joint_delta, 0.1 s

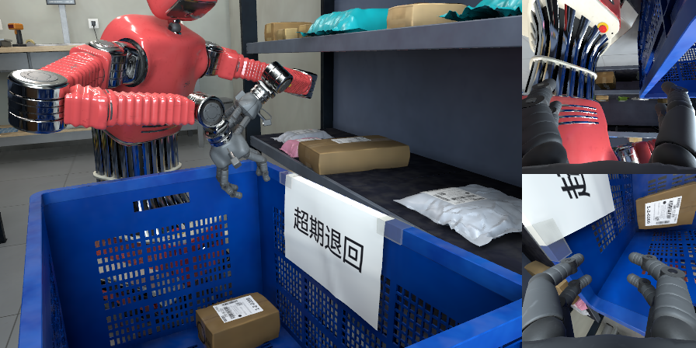R joints 103 68 -86 130 -101 52 18, 524 -164 466, 17 50 -85, -69 -55 -47, 64, tips 18 -43 147, 18 36 146, -18 36 146, -18 -36 146. L joints 102 39 -78 129 116 -70 -148, 344 7 554, -59 -48 -66, 63 -78 1, 126, tips 18 82 142, 18 -82 142, -18 -82 142, -18 82 142. Torso joints 11. Camera 1031 -1088 785, -44 86 -27, 90 44 -3

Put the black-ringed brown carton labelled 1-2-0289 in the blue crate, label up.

R591372505463543657534497t500505500i500502500m500501500r500498500 L501500501501500500501500t500500500i500500500m500500499r500501500
